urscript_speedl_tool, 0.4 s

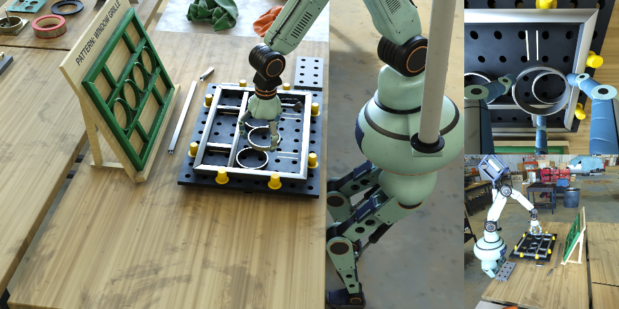R 85 977 1174, 0 100 0, -62 0 -78, 89, tips 0 -53 146, 46 26 147, -45 26 146. Base. Camera 1098, 0 67 75, 100 1 0

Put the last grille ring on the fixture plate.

speedl(in_tool([0.000, 0.000, 0.000, 0.00, 0.00, 0.00]), a=5)
rq_move(123)
set_thumb([0.000, 0.000, 0.000])
set_index([0.000, 0.000, 0.000])
set_middle([0.000, 0.000, 0.000])
set_base([0.006, -0.112, 0.003])
